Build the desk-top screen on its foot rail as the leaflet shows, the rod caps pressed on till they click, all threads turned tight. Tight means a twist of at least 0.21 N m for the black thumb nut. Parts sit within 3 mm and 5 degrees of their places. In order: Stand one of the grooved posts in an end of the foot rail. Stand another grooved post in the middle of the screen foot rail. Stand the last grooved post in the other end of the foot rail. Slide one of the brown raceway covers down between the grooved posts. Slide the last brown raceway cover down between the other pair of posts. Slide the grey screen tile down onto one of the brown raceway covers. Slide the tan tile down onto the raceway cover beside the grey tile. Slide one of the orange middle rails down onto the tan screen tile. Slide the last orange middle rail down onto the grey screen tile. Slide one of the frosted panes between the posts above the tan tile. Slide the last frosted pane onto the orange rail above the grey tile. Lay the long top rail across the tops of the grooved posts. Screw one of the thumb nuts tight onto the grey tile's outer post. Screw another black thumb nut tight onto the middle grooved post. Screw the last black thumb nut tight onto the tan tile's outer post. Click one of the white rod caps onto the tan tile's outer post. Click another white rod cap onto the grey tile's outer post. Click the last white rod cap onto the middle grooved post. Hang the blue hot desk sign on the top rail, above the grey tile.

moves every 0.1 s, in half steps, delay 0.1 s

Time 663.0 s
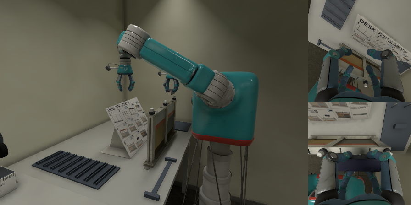C511 R524531525500600500591500542049t500468622i531500622m500531622r470500622e562490585 L456523471500600500414500550050t500532623i532500623m500468623r468500623e477474402

R502496485i485501495m502485495r513501496
Ri485501495m502485495r513501496
Ri485501495m502485495r513501496
Ri485501495m502485495r513501496
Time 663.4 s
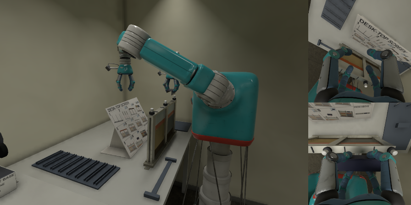C511 R524531521500600500591500542049t500468622i531500622m500531622r470500622e560489583 L456523471500600500414500551050t500532623i532500623m500468623r468500623e477474402

Ri485501495m502485495r513501496
Ri485501495m502485495r513501496
Ri485501495m502485495r513501496
Ri485501495m502485495r513501496
Ri485501495m502485495r513501496
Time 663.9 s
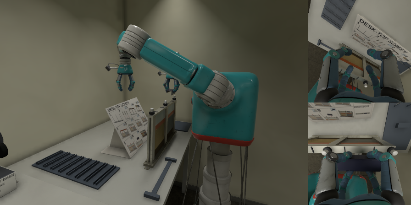C511 R524531521500600500591500542049t500468622i531500622m500531622r470500622e560489583 L456523471500600500414500550050t500532623i532500623m500468623r468500623e477474402

Ri485501495m502485495r513501496
Ri485501495m502485495r513501496
Ri485501495m502485495r513501496
R501506498i485501495m502485495r513501496
